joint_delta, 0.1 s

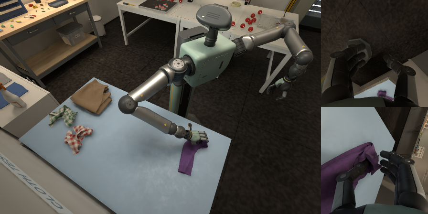R joints 77 80 -121 127 -12 3 52, 395 -182 842, 30 70 -65, 25 60 76, 28, tips 0 -24 145, 23 22 146, 0 21 147, -23 22 147. L joints 146 73 -143 121 -84 12 -62, 406 420 994, 0 0 -100, 97 -23 0, 43, tips 0 31 145, 23 -30 146, 0 -30 147, -23 -30 147. Torso joints 728. Base. Camera 649 -659 1824, -53 29 -80, 48 88 0

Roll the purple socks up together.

R524526513515434492511519t500487499i500506500m500506500r500506500 L499499500499501500500501t500500500i500500500m500500499r500500499 B500500500
